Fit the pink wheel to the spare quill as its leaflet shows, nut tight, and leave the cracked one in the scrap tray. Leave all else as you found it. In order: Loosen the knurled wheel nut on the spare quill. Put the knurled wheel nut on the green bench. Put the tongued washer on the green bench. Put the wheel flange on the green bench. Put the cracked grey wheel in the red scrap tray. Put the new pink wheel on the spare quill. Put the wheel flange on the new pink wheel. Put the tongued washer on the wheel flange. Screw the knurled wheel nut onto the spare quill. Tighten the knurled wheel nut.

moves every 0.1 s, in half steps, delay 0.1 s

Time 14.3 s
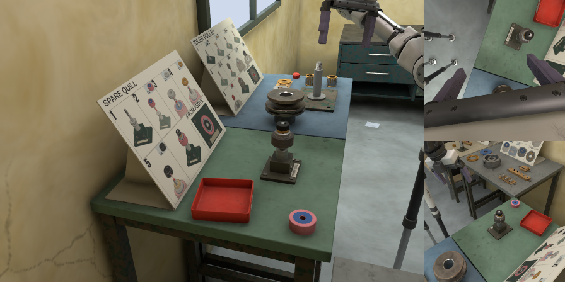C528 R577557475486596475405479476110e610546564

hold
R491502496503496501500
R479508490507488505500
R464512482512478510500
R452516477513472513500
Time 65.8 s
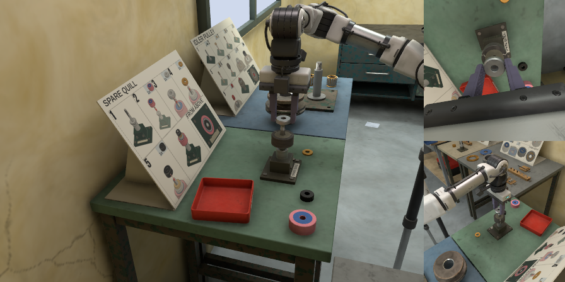C528 R539595460500600500593500463037e579553539

R516520588e548520572
R516552588e549534574
R513574574
R510592551
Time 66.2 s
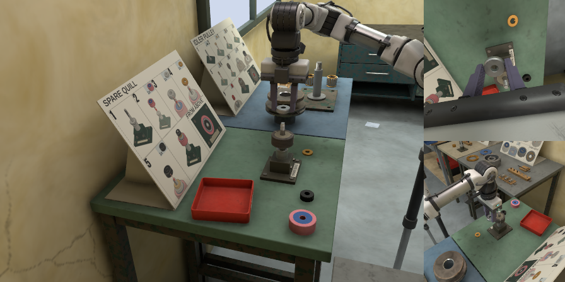C528 R542601476500600500593500463037e588560554

R506602530e516554532
R505606513e507548519
R502602504
R500580500
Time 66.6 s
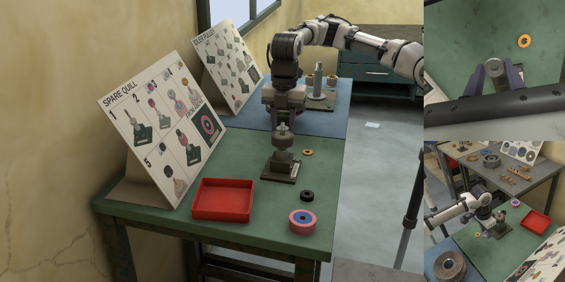C528 R543622482500600500593500463037e590571558

R500556500
R500534500
R500520500
R500508500
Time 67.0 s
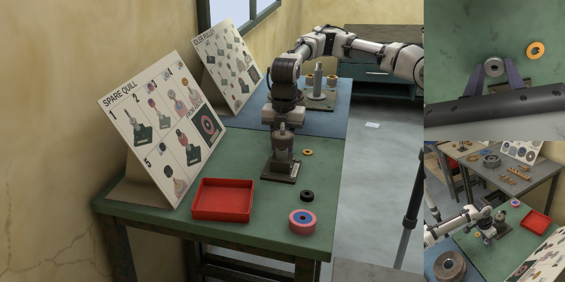C528 R543633482500600500593500463037e590576559

hold
hold
R500504500500500500512
hold
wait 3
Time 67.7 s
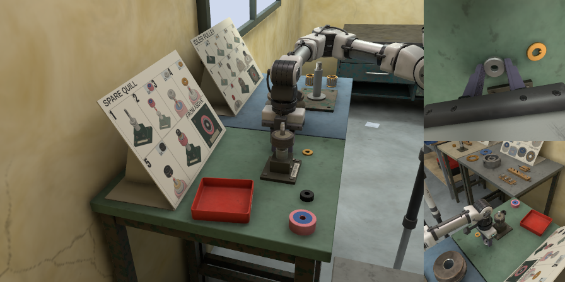C528 R543634482500600500593500463041e590576559

hold
R498490501500498500500
R498472501500496500500e503480501
R498456501502488504500
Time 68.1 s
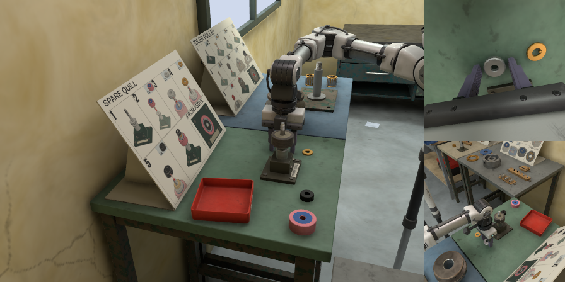C528 R543631482500600500593500464049e590575559

R500450500504476507500
R497450499505468509500
R498450501505464509500
R498450501504464512500
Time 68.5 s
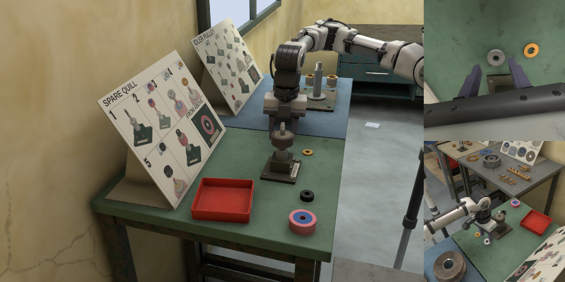C528 R542621482494600502599506484049e591569559

R498450501504464512500e510474502
R496450500505464511500e510470502
R496452497505464509500
R496454496505464509500
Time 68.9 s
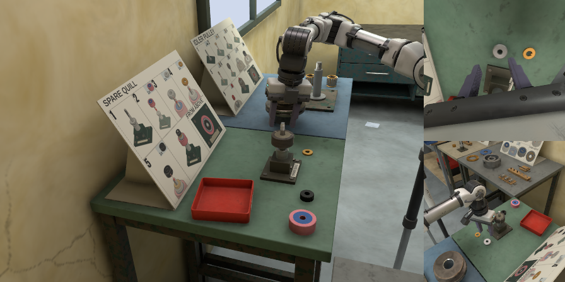C528 R542610482485599503598514511049e593564559

R497456495505464509500
R496460493505464511500
R497464490505464511500
R495466487505462511500e502490499
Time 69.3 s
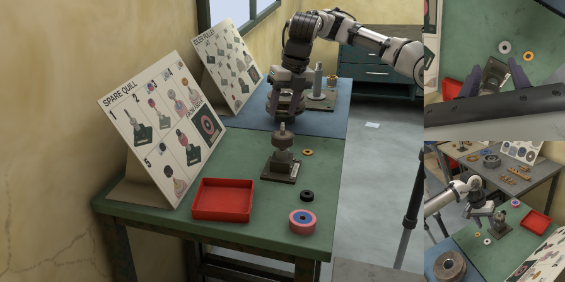C528 R541602481478597501591520537049e593562559

R495468485503462510500e502492499
R495472485505464509503e498494496
R496478484505464506500e496496496
R498482483507464505505
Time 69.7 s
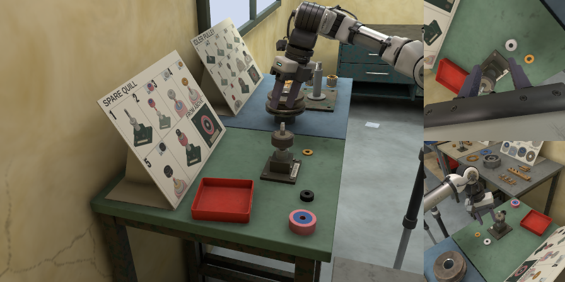C528 R540596478472596498576524560049e593561558

R496484484509464504500
R496488484508464503505
R498490483508464503500
R497492481510464502503
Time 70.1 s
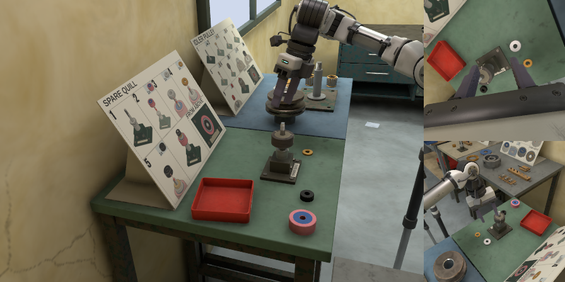C528 R540593474470595496557521579056e591561556

R497492481510464502500e489494488
R498494479510464502503e489494488
R498496479508464503500e488496486
R497498477508462503503
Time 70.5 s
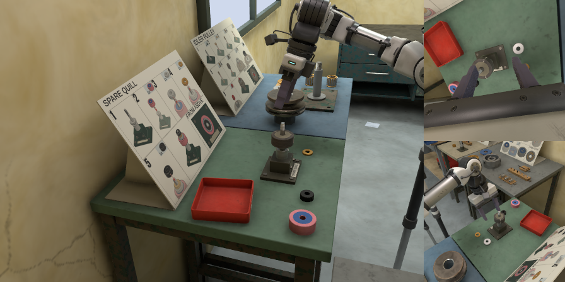C528 R539592470470595495534516593062e588560553

R497500477510462502500
R496500475510464502503
R496502475508464503500
R498504474508464503500
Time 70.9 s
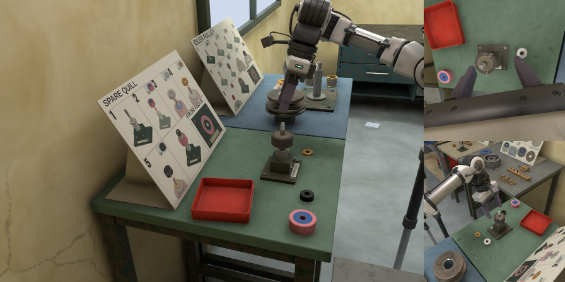C528 R538592465470595493507509599068e585561550

R497506477510464502500e486502485
R498508479510464502505e488500486
R499510480508464503500e490504489
R499522480506470504500
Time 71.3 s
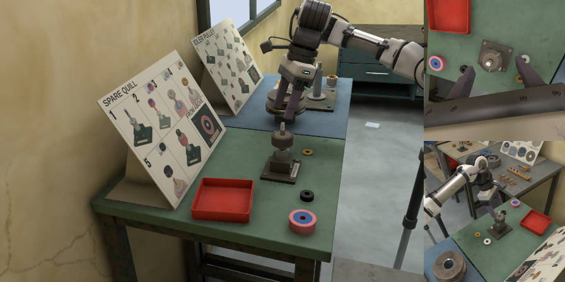C528 R538593461471595492484503599073e582561548

R499544480505480502500
R498562483503490501500
R498570492500496500500
R500562500e500530509
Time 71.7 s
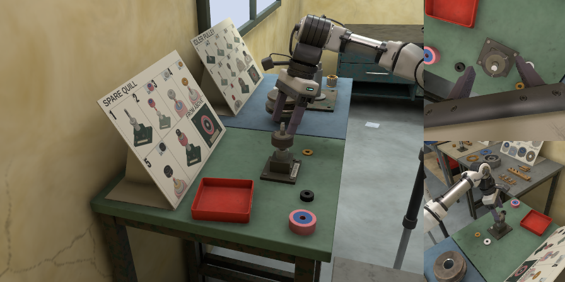C528 R538605457471595491471500596073e579568546

R501546502500500500500e503514505
R500526500e501506502
R500510500e499504498
hold
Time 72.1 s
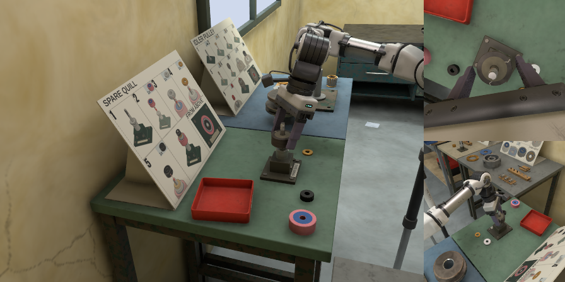C528 R538611457471595491471500596073e580570547

hold
R500500500500500500460
R500500500500500500460
R500500500500500500460
hold
R500500500500500500460
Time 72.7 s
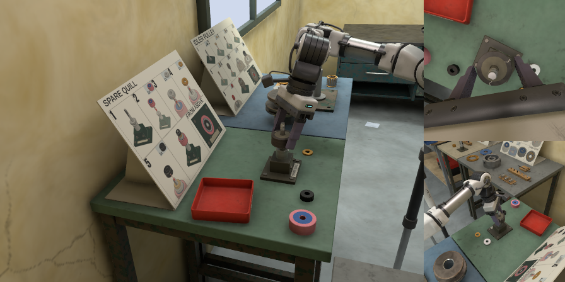C528 R538611457471595491471500596056e580570547

R500500500500500500460
R500500500500500500490
R500500500500500500490
R500500500500500500490
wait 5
R500480500
R500458500
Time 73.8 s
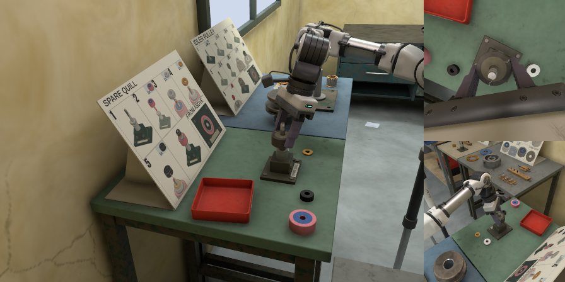C528 R538610457471595491471500596055e580570547

R500446500
R500444500
R499444498
R496444496e499470489
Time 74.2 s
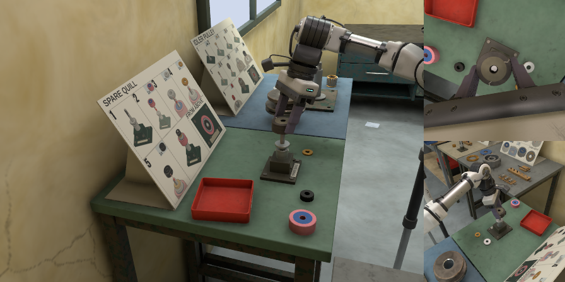C528 R538600457471595491471500596055e580566546

R473454478500498500500e487468471
R446466456500496500500
R427486441500494500500
R419500433499492503500
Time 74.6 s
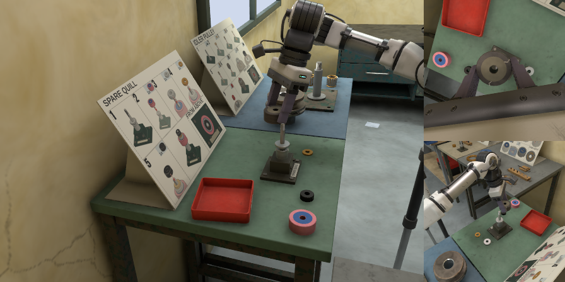C528 R528592449472596491468500595055e574560536

R418506432499492503500e461498423
R417506430499492503500
R418512432499492503500
R420526435499492503500
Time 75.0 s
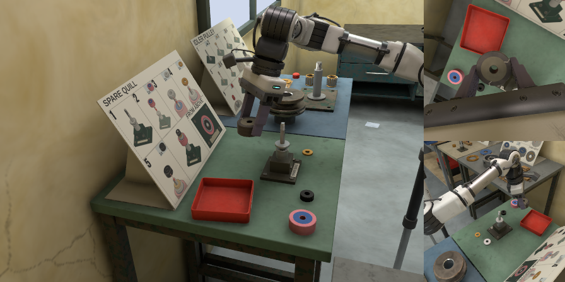C528 R511593435472595489463500593055e567561519

R431550443
R444574457501496502500e481534449
R466592472e487542475
R485598488e491550496
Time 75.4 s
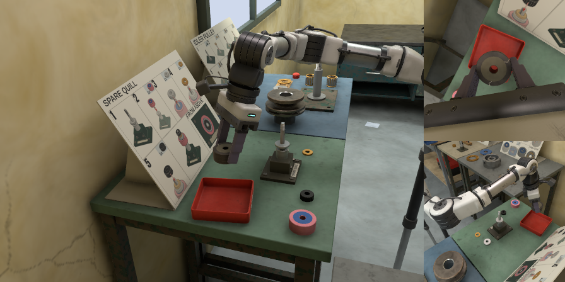C528 R500605426472595488460500592055e563566509

R496588496e495546507
R498564501e498532510
R500534500e500516504
Re501506502
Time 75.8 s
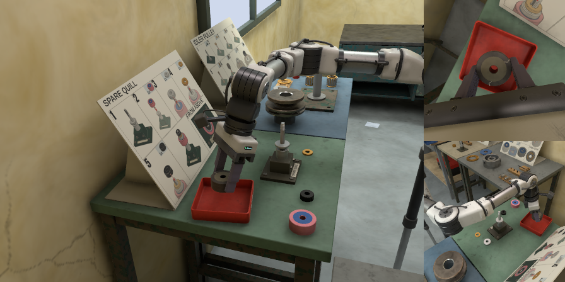C528 R499621425472595488460499592055e561575509

R500500500
hold
hold
hold
R501518502
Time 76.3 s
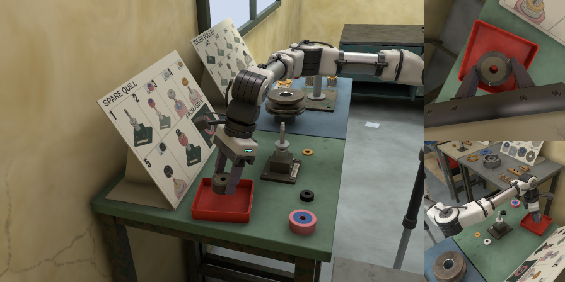C528 R499621425472595488460499592055e561575509

R503538501
R501546502
R500538500
R500526500
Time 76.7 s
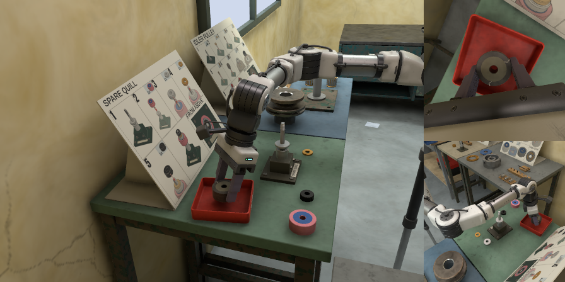C528 R499628425472595488460499592055e561580509

R500516500
R500508500
R500502500500500500514
hold
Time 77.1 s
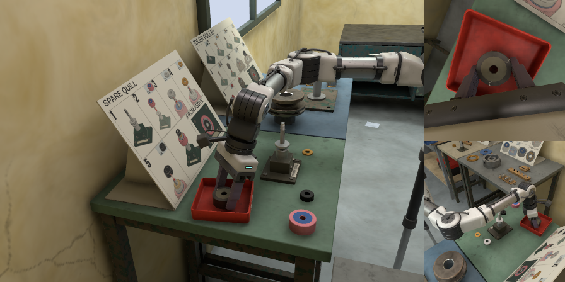C528 R499632425472595488460499592055e561581509

hold
hold
hold
hold
R500480500e502486504
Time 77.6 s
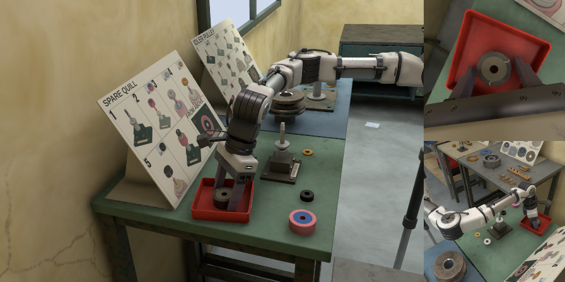C528 R499632425472595488460500592069e561581509

R504456498e502472499
R514436493500498500500e503466501
R531436482500494500504e503466496
R553450468498490501500
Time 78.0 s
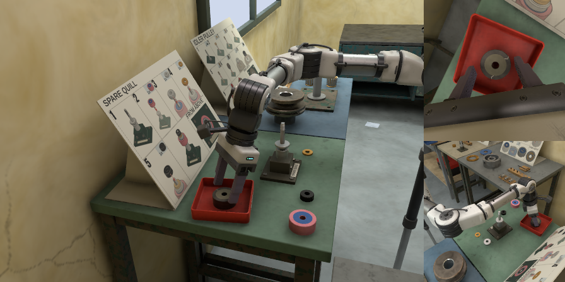C528 R501622424472595488459500591069e562574509

R577478457498486501507
R585494450498484501500
R586500449498482501503e498496492
R586502449498482501500e497494486
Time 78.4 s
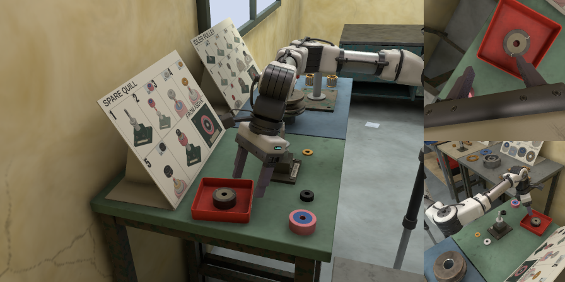C528 R514617417472595484451500587076e562573509

R587502451500484500503e497496486
R584510453500484500500e496502479
R577518457498484501500e496506479
R550532470
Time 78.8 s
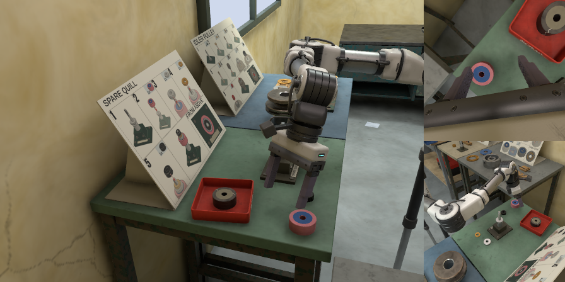C528 R534618405473594480440500580082e561573505

R522536486500496500500
R505526497
R500510500
hold
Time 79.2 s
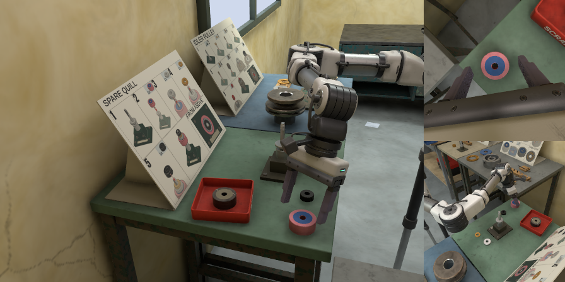C528 R539624402474594479437500578082e561575504

R500500500
R500504500500500500492
R502520499
R502538499500500500490
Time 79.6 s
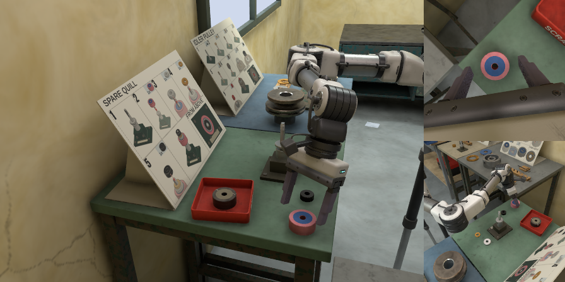C528 R539626402474594479437500578082e561576504

R502540499
R500532500
R501516502
R500506500
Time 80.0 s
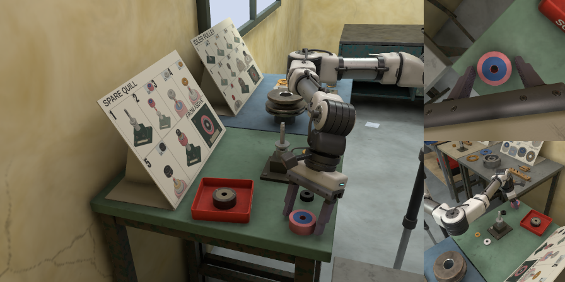C528 R539632402474594479437500578072e560580504

hold
R500500500
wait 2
R500500500500500500460
R500500500500500500460
R500500500500500500460
hold
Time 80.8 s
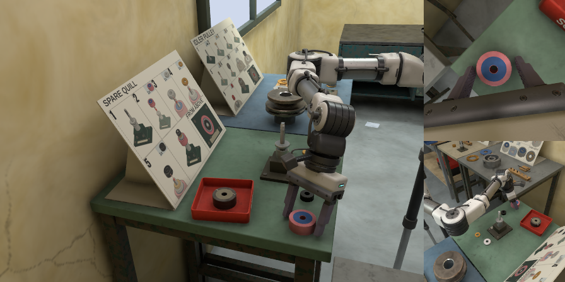C528 R539632402474594479437500578068e560580504

R500500500500500500460
R500500500500500500490
R500500500500500500490
R500500500500500500490
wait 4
R500474500
